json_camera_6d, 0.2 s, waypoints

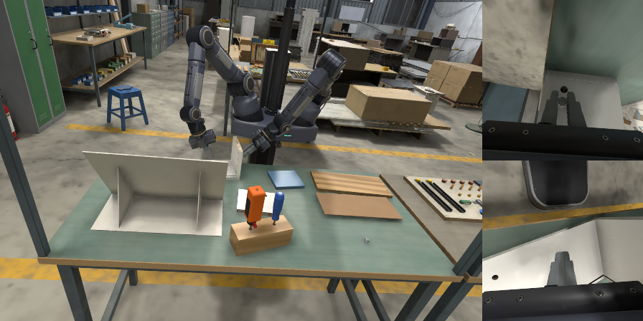R -140 -20 1276, 32 78 54, 95 -29 -15, 0. L 16 -33 1298, -76 61 21, 20 53 -82, 12. Base. Camera 682, 11 -86 -49
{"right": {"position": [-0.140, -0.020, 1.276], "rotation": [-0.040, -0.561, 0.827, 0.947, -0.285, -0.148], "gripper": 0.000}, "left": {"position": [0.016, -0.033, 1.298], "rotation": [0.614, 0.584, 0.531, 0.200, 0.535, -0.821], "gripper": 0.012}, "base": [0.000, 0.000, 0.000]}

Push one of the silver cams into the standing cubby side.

{"right": {"position": [-0.141, -0.020, 1.276], "rotation": [-0.041, -0.561, 0.827, 0.947, -0.286, -0.147], "gripper": 0.000}, "left": {"position": [0.016, -0.031, 1.295], "rotation": [0.610, 0.608, 0.507, 0.196, 0.505, -0.841], "gripper": 0.000}, "base": [-0.001, 0.000, 0.000]}
